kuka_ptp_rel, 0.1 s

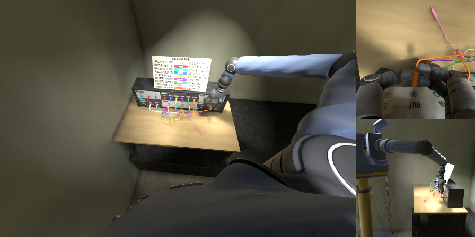R joints 86 70 -105 105 -65 -4 55, 666 -491 135, 7 10 -99, 36 92 12, 5, tips 0 -15 157, 15 11 159, -15 14 159. Torso joints 903. Head -19 53. Camera 124 -15 852, 57 -20 -80, -32 -95 1

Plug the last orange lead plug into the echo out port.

PTP_REL {A1 0.06, A2 -0.25, A3 0.14, A4 -0.59, A5 -0.16, A6 0.27, A7 -0.27}
GRIP(0.0)
